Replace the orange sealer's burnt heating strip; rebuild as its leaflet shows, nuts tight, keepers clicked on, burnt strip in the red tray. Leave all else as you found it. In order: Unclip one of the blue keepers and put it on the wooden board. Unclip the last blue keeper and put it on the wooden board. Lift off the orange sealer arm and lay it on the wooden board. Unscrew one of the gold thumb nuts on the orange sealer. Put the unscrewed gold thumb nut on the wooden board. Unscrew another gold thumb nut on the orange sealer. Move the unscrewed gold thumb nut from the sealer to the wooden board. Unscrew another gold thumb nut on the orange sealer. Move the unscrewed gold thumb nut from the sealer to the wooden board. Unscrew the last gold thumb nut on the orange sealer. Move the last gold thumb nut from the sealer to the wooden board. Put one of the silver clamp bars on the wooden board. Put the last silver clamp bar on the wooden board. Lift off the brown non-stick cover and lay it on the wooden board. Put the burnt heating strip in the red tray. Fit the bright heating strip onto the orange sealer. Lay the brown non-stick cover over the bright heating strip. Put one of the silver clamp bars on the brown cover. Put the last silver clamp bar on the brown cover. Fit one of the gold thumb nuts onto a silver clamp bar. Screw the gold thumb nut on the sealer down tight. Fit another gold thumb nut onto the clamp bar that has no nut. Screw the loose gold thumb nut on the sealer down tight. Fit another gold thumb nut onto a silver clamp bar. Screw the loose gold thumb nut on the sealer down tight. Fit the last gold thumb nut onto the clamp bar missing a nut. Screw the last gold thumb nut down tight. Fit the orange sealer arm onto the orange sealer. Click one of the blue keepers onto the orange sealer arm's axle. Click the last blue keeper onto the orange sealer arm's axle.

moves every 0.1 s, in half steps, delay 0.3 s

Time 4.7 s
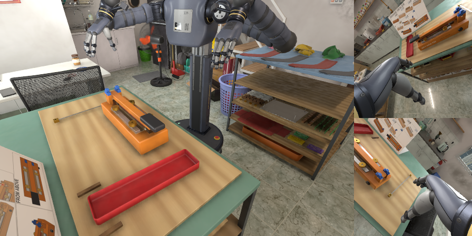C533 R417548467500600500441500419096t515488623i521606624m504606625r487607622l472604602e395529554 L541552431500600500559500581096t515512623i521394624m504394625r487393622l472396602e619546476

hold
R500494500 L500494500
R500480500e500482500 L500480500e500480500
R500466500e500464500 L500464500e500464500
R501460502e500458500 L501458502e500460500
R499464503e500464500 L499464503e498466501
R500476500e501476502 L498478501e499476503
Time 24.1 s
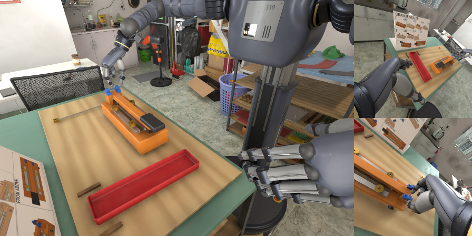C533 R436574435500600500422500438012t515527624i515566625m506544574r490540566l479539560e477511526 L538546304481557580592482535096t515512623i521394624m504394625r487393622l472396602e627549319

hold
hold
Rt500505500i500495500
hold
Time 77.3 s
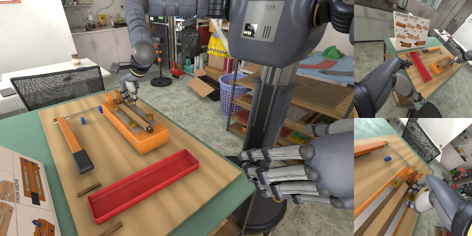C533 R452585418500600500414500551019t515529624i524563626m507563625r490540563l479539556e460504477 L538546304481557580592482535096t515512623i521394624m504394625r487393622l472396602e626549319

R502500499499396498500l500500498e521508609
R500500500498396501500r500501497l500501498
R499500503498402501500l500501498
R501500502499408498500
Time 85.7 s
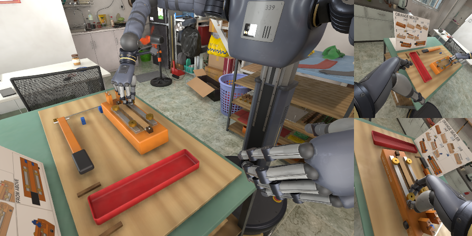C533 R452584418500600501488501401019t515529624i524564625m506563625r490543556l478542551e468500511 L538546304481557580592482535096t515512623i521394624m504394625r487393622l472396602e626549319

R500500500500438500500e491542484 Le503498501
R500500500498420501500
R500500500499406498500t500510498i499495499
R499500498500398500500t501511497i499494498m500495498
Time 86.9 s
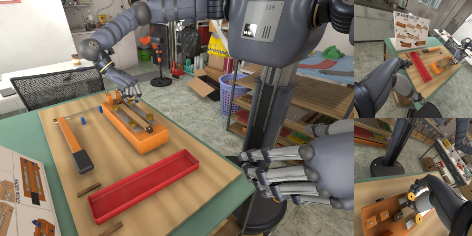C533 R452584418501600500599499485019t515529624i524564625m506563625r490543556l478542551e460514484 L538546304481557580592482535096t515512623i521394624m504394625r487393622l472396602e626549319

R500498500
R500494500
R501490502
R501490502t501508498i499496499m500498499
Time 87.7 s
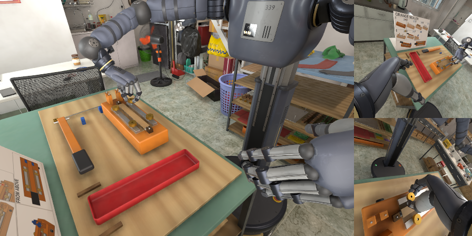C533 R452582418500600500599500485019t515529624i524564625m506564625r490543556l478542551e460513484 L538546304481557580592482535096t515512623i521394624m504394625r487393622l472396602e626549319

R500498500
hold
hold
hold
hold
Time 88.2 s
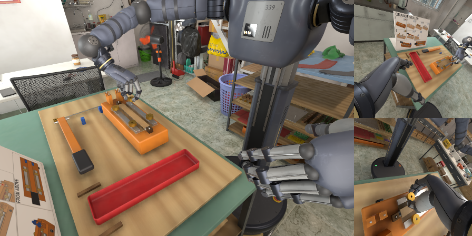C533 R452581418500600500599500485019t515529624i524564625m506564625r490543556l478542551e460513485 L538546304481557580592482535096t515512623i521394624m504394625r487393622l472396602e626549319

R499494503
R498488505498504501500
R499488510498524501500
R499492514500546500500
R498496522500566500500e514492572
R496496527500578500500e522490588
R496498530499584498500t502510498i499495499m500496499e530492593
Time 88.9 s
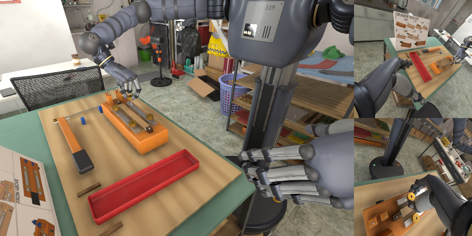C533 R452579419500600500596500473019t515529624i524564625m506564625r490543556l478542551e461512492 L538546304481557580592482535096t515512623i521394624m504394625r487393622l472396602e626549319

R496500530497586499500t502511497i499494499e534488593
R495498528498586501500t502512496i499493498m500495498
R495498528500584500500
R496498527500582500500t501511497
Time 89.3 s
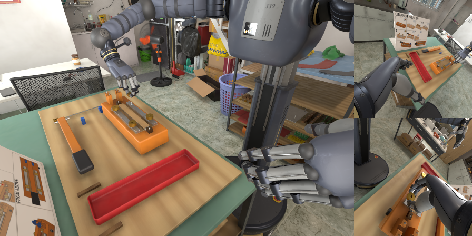C533 R451579425500600500564500423019t515530624i524565625m506564625r490543556l478542551e468509511 L538546304481557580592482535096t515512623i521394624m504394625r487393622l472396602e626549319

R496500527500580500500
R497500524499574498500
R498500522499570498500
R496500522500570500500
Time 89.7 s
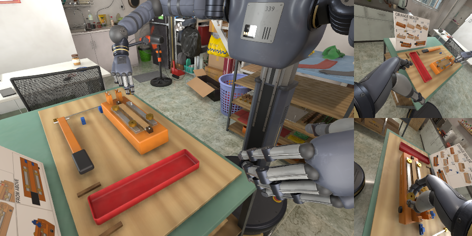C533 R450579431500600500505500400019t516530624i524564625m506563625r490543556l478542551e477509526 L538546304481557580592482535096t515512623i521394624m504394625r487393622l472396602e626549318

R497500524500570500500
R495500525500572500500
R494500526500578500500
R494500526501584502500e488496486
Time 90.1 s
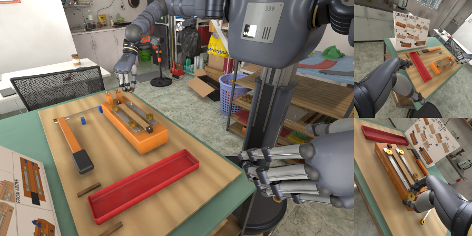C533 R449579436500600500453500412019t516530624i524564625m506563625r490543556l478542551e482509533 L538546304481557580592482535096t515512623i521394624m504394625r487393622l472396602e626549318

R493502524501586502500e474494473 L500500500
R494506523500586500500
R494510523502586499500
R495518521502584499500
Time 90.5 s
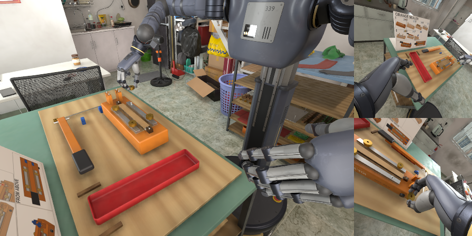C533 R448579442500600499411500455019t516530624i524564625m506563625r490543556l478542551e480509531 L538546304481557580592482535096t515512623i521394624m504394625r487393622l472396602e626549319

R494548523502576499500
R495578528504564498500e466520441
R496582522502550499500
R498568513500536500500
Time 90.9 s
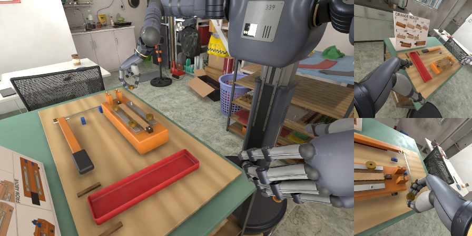C533 R447582447499600498401500517019t516530624i524564625m506563625r490543556l478542551e472511520 L538546304481557580592482535096t515512623i521394624m504394625r487393622l472396602e626549319

R499548507502520499500
R502530504502508499500
R501518502t500510497i499494498m500497499
R500512500t500508498i499495498m500498499
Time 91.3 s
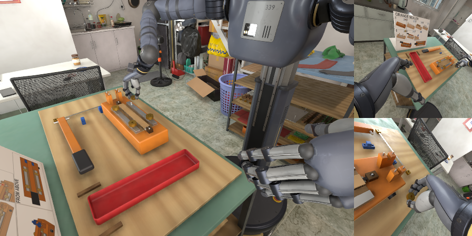C533 R446599451500600499413500549019t516530624i524564625m506563625r490543556l478542551e468516512 L538546304481557580592482535096t515512623i521394624m504394625r487393622l472396602e626549319

hold
Ri499495499
hold
hold
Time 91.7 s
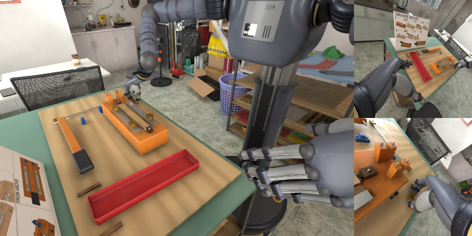C533 R446603452500600500414500550019t515530624i524564625m506564625r490543556l478542551e468517510 L538546304481557580592482535096t515512623i521394624m504394625r487393622l472396602e626549319

Rt501504499i499497499m500498500
Rt500501500i500500499m500499500
Rt500499500i500501500m500501500
Rt500497500i500503500m500503500
Rt500496500i500504500m500504500
Rm500504500
Rt500497500m500503500r500498504l500499503
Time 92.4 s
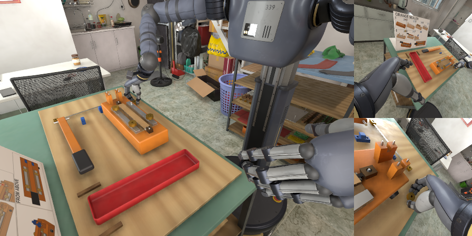C533 R446603452500600500414500550023t515528624i524566625m506565625r490543556l478542551e468517510 L538546304481557580592482535096t515512623i521394624m504394625r487393622l472396602e626549319

Rr500499503
Ri500501501m500501500r500498507l501498506
Rr500500504l500499503
R500498500r500500504l500500503
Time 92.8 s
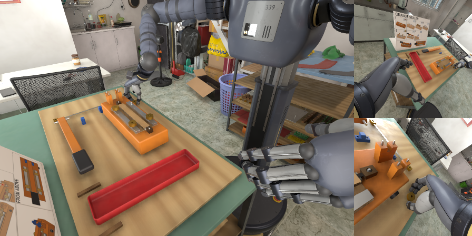C533 R446603452500600500414500550030t515524624i524569625m506570625r490542559l478541553e468517510 L538546304481557580592482535096t515512623i521394624m504394625r487393622l472396602e626549319

R500492500r500500502l500500502
R499476498r500500502
R500454491500504500500
R498434480500510500500r500499501l501500501e493478492
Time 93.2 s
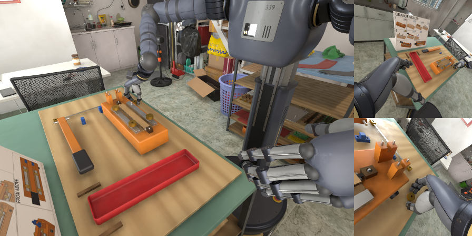C533 R446602452500600500414500550031t515524624i524570626m506570625r490541564l478540558e468517511 L538546304481557580592482535096t515512623i521394624m504394625r487393622l472396602e626549319

R495420466500516500500r500499501e486472474
R493412454500520500500
R490410448500526500500r500500501l500499501
R488422436500530500500
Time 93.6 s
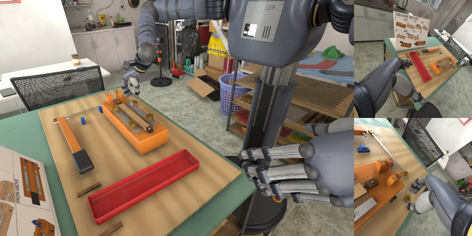C533 R446588447500600499417500556031t515524624i524570626m506570625r490540565l479540559e467513509 L538546304481557580592482535096t515512623i521394624m504394625r487393622l472396602e626549319

R488448418502536499500e472478397
R486478403502542499500e476468372 Le500500500
R483502398500546500500e488464361
R484520404500544500500e501472368
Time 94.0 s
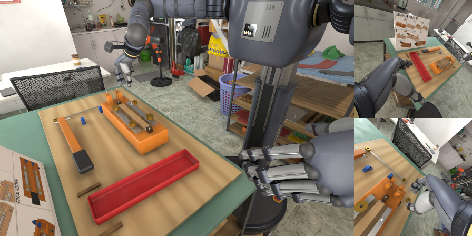C533 R443572433500600499433500574031t515524624i524570626m506570625r490540566l479539560e461508492 L538546304481557580592482535096t515512623i521394624m504394625r487393622l472396602e626549319

R488528420500536500500e510490388
R492526443498526501500e511508419
R495518469498516501500e508512459
R495508487e504506482
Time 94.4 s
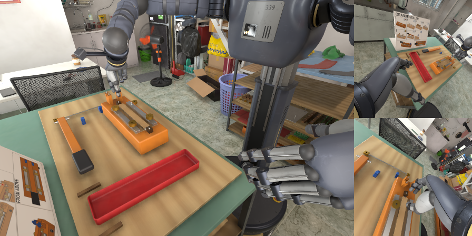C533 R440575412500600500460500592031t515524624i524570626m506570625r490540566l479539560e461503464 L538546304481557580592482535096t515512623i521394624m504394625r487393622l472396602e626549319

R498504496500502500500
hold
hold
hold
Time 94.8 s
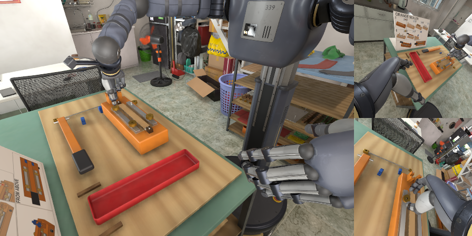C533 R439578407500600500467500594031t515524624i524570626m506570625r490540566l479539560e462505457 L538546304481557580592482535096t515512623i521394624m504394625r487393622l472396602e626549319

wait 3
R500504500
R500508500
R501516502
R501522502
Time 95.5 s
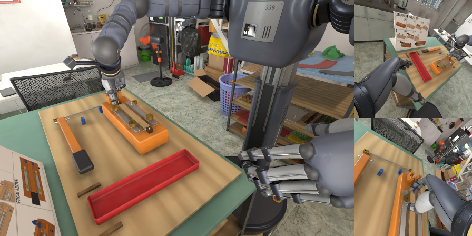C533 R439578407500600500467500594031t515524624i524570626m506570625r490540566l479539560e462505457 L538546304481557580592482535096t515512623i521394624m504394625r487393622l472396602e626549319

R500524500
R500522500
R500516500
R500510500
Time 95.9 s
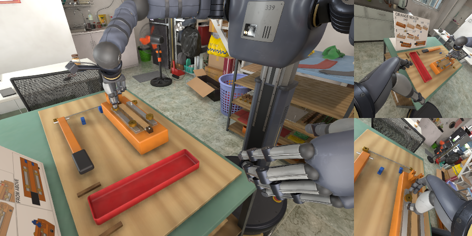C533 R439582408500600500467500594031t515524624i524570626m506570625r490540566l479539560e462507457 L538546304481557580592482535096t515512623i521394624m504394625r487393622l472396602e626549319

hold
hold
hold
R500500500500498500500t500505500i500494500m500495500
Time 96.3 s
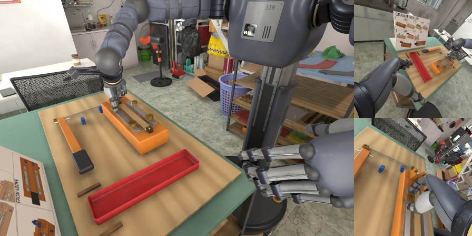C533 R439585408500600500467500594031t515524624i524570626m506570625r490540566l479539560e462509456 L538546304481557580592482535096t515512623i521394624m504394625r487393622l472396602e626549319

hold
R500500500500498500500i500493500m500495500
R500500500500494500500t500504500i500494500m500495500
R500500500500480500500t500499500i500493500m501500500
R500500500500462500500t501503499i499497499m500499499
R500500500500434500500t501508498i499497498m500497498r500500498l500501498e493476538
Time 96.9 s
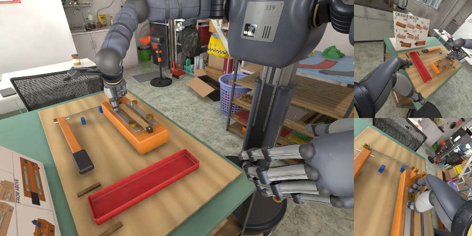C533 R439585408500600500465500594021t515528624i524564626m506565625r490540566l479539560e462509456 L538546304481557580592482535096t515512623i521394624m504394625r487393622l472396602e626549319

R500500500500408500500t501513497i499495498m499495498r500500497l501500497
R501498502500396500500t499510497i499496498m500496499r500500497l501501497e491470568
R501498502500394500500t499510497i499495498r500500497l501501497
R499498503500394500500t499511497i499494498m500495498r500500497e498478585
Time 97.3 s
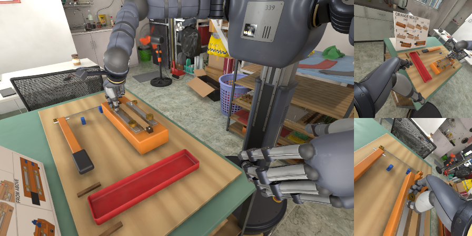C533 R439585407500600500432500573019t516529624i524562626m506564625r490540565l479539559e461505464 L538546304481557580592482535096t515512623i521394624m504394625r487393622l472396602e626549319

R499498503497396499500r500500497l500500498
R499498503497396499500r500500497l500500498e508508603
R497498504498396501500l500500498
R497498504498404501500t499511497r500501497l500501498 L499500503
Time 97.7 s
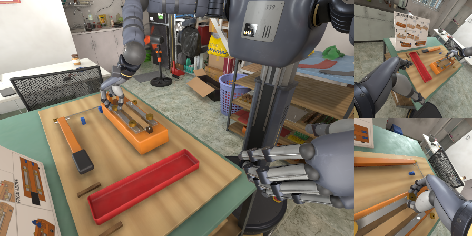C533 R439585407500600500400500500018t516529624i524562625m506564625r490540561l479540555e460500482 L538546304481557580592482535096t515512623i521394624m504394625r487393622l472396602e626549319

R499500503500414500500 L500500500
R497500504500426500500e508474519
R496498502497444499500t498510497r499501499l500501498 L500500500
R496498502497456499500
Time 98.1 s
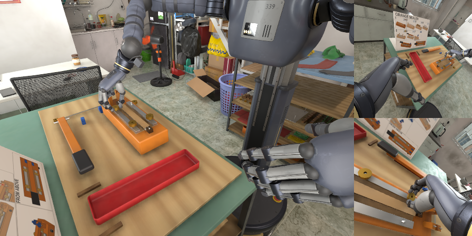C533 R440585408500600501427501431018t516530624i524562625m506564625r490541558l479541553e463500497 L538546304481557580592482535096t515512623i521394624m504394625r487393622l472396602e626549319

R495500503500460500500e500492496
R496500500500460500500r500501499e499512503
R496498500500458500500e500542516
R496498500500452500500
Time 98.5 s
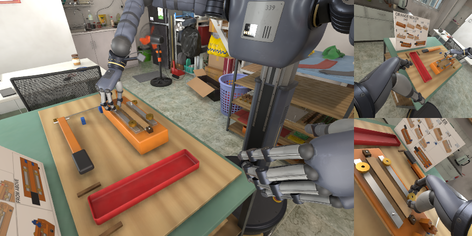C533 R440585408500600500463500407018t515530624i524562625m506564625r490542557l478542551e463496497 L538546304481557580592482535096t515512623i521394624m504394625r487393622l472396602e626549319

R496500500499448498500e498562508
R496498500499446498500e500564500 Le498502501
R496498500499436498500e497560481
R495500498499416498500
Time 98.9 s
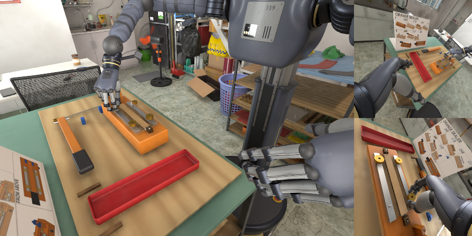C533 R440585408499600501497501400018t515529624i524562625m506564625r490543556l478542550e463506499 L538546304481557580592482535096t515512623i521394624m504394625r487393622l472396602e626549319

R495500498499400498500
R496500497499396498500
R496500497500394500500e493512390
R498498496500394500500
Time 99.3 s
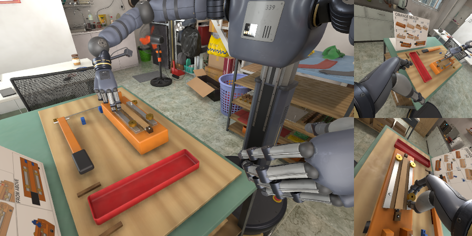C533 R440585408499600500551500414018t515530624i524562625m506564625r490543556l478542550e461517490 L538546304481557580592482535096t515512623i521394624m504394625r487393622l472396602e626549319

R498498496502414499500
R500498496502456499500
R501498497502488499500
R501498497t497511497m500495499
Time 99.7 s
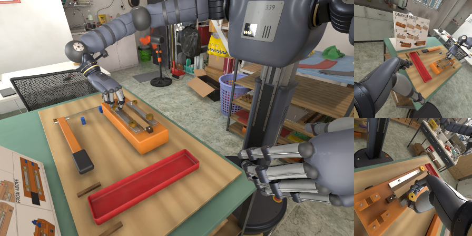C533 R439585408500600499597500476018t515530624i524562625m506564625r490543556l478542550e461519468 L538546304481557580592482535096t515512623i521394624m504394625r487393622l472396602e626549319

hold
R500498496502502499500t499506498i499497499m500497499
R500498496500506500500t501500500i500499500m500499500
R501500497500528500500t501498500i500501500m500501499e495494525
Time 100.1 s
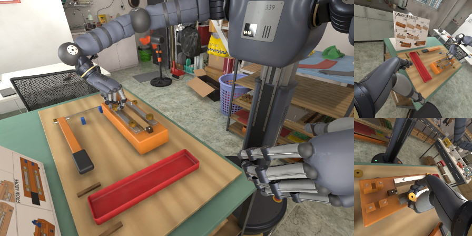C533 R439585408500600499599500487018t515530624i524562625m506564625r490543556l478542550e461519466 L538546305481557580592482535096t515512623i521394624m504394625r487393622l472396602e626549319

R501500497500568500500t500497500i500503500m500503500
R500500500500596500500 L500500500
R499498503499606498500e504490612
R499498503499608498500i500502500 Le504498498
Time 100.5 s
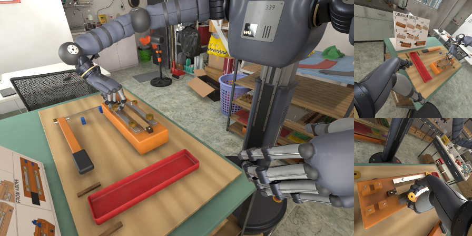C533 R439585407499600500596500472022t516528624i524564626m507565625r490543556l478542550e460518473 L538546304481557580592482535096t515512623i521394624m504394625r487393622l472396602e626549319

R501498502499606498500i500503500r500499502l500499501
R503498501499596498500e513468566
R502498499499576498500l500499501
R500500500498560501500r500500502l501498503
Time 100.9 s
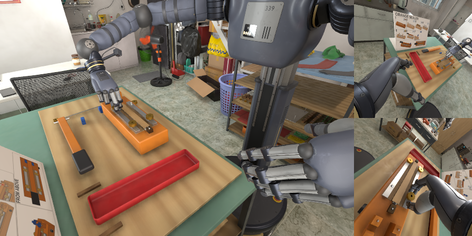C533 R439585408500600501547501412026t516526624i524567626m507568625r490543556l478542551e462515495 L538546304481557580592482535096t515512623i521394624m504394625r487393622l472396602e626549319

R501502502500556500500t499499501m500501500r500497504l501499505
R500500500500554500500r500499506
R502500499500552500500l500500502
R502500499500552500500r500501503l500500502
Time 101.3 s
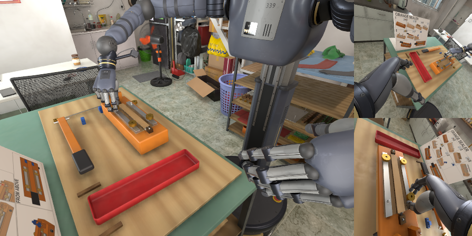C533 R439585408500600500493500400027t516526624i524568626m507568625r490541559l478540553e464508502 L538546304481557580592482535096t515512623i521394624m504394625r487393622l472396602e627548319

R499498498500554500500r500500502
R499500498500560500500r500500502l500500502
R500500500500572500500
R499500498500584500500
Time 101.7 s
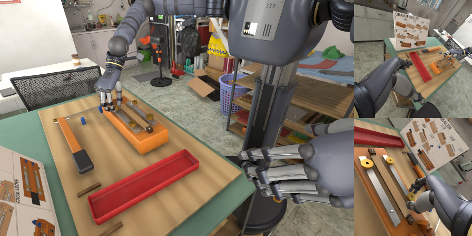C533 R440585408500600500454500411028t515525625i524568626m507569625r490540564l478539557e464507503 L538546304481557580592482535096t515512623i521394624m504394625r487393622l472396602e627548319

R499498498500594500500l501500501
R499500498501602502500e483514423
R500500500501606502500
R500500500502608499500e491516407
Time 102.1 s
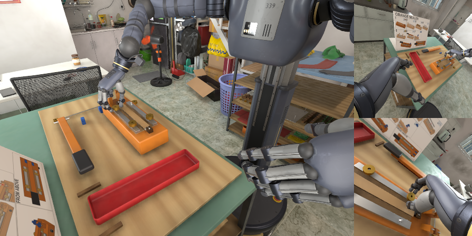C533 R439585408501600500413501450028t515525625i524568626m507569625r490540566l478539559e462512496 L538546304481557580592482535096t515512623i521394624m504394625r487393622l472396602e627548319

R500500500502608499500
R500500500504606498500e502520408
R503500501504606498500
R503502501502604499500e511520428
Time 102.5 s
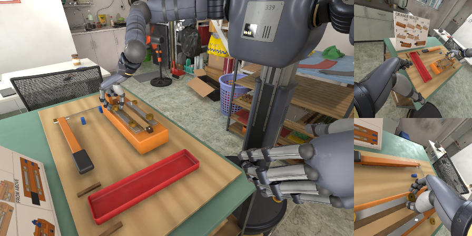C533 R439585407500600498404500528028t515525625i524568626m507569625r490540566l479539559e460515477 L538546304481557580592482535096t515512623i521394624m504394625r487393622l472396602e626549319

R503502501502580499500e509500445
R502498499501550497500e505488463
R500496500501524497500
R500498500500508500500
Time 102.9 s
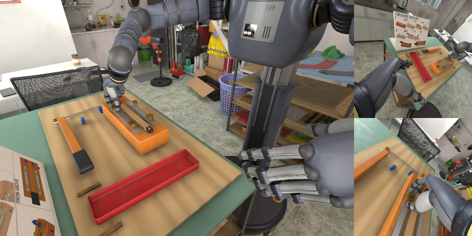C533 R439585408499600499452500588028t515525625i524568626m507569625r490540566l479539559e462518461 L538546304481557580592482535096t515512623i521394624m504394625r487393622l472396602e627549319

hold
hold
R500500500t500505500i499496500m500497500e499492498
R501500502500498500500t500506500i499494500m500495500e498484496
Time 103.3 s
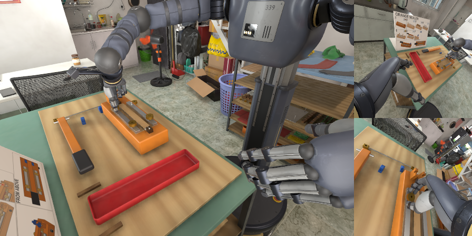C533 R439585408500600500467500594028t515525625i524568626m507569625r490540566l479539559e462518459 L538546304481557580592482535096t515512623i521394624m504394625r487393622l472396602e626549319

R501500502500496500500t500506500i500494500e498486496
R498500501500494500500t500501500i500499500m500495500e499488503
R500500500500480500500t500505498i500497499m500499499e498490508
R500500500500462500500t501510497i499495498m499497498r500500498l500500499
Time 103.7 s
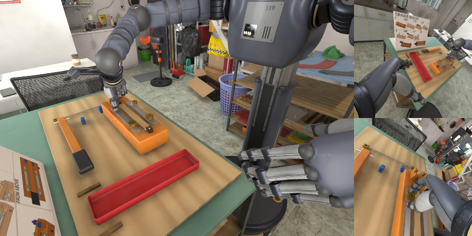C533 R439585408500600500466500594022t515528625i524565626m507565625r490540566l479539559e462515459 L538546304481557580592482535096t515512623i521394624m504394625r487393622l472396602e626549318

R498500501500434500500t501512497m499497498r500500497l500500497
R498500501500408500500m500496499e490474558
R499498503500396500500r500500497l501500497
R499498503500394500500t500511497i499495499m500495499r500500497
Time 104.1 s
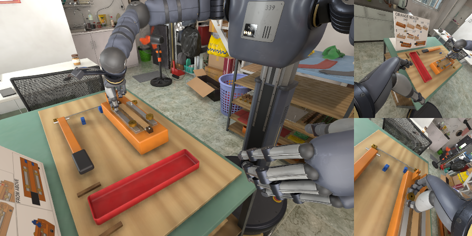C533 R439585407500600500446500584019t516530624i524564625m506565625r490540565l479539559e461513463 L538546304481557580592482535096t515512623i521394624m504394625r487393622l472396602e626549319

R498500501498396501500t500513496m500495498l501501498
R498500501498396501500t499514496i499494499m500494498r500500497l500500498
R498500501500394500500m500495498l500500498
R498500501499396498500i499494498r500501497l500500498e514486581 Le502500499
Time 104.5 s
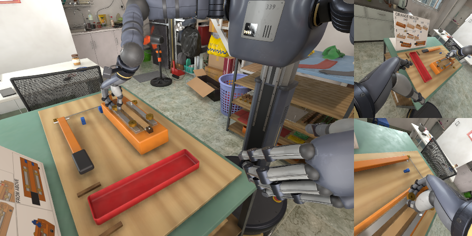C533 R440585408500600500402500520019t516530625i524563625m506564625r490540561l479540555e460508481 L538546304481557580592482535096t515512623i521394624m504394625r487393622l472396602e627549319

R498500501497406499500l500501498
R498500501497416499500
R498500501499426498500r500501498l500501499e508480523
R498500501500440500500
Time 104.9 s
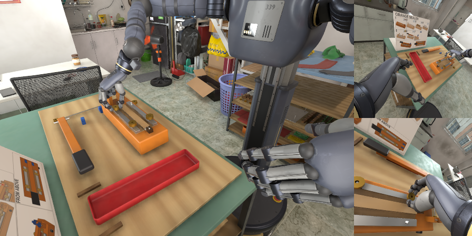C533 R440585408500600501417501445018t516530624i524563625m506564625r490541558l479540553e463506498 L538546304481557580592482535096t515512623i521394624m504394625r487393622l472396602e627549319

R497500499498450501500
R497500499499452498500t499513496r499502499
R497500499500452500500e499514498
R497500499500450500500e499542507
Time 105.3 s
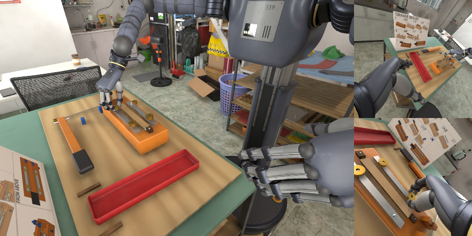C533 R440585408500600501456501410018t515531624i524563625m506565625r490542556l478541551e464502501 L538546304481557580592482535096t515512623i521394624m504394625r487393622l472396602e627548319

R497500499500446500500e500554504 Le500498500
R497500499498442501500e500552496
R497500499498436501500e498556479
R497500499500420500500
